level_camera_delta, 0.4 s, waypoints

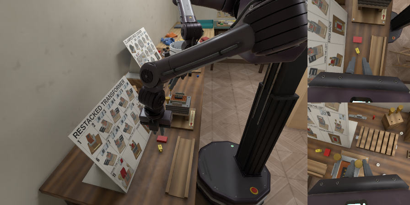R 65 448 794, -42 91 -3, -8 0 100, 23. L -8 487 497, 7 96 25, 96 0 -27, 20. Base. Camera 629, -3 57 82, 100 6 0

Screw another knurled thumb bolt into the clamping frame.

R500510500500500500477 L500500500500500500500 B500500500
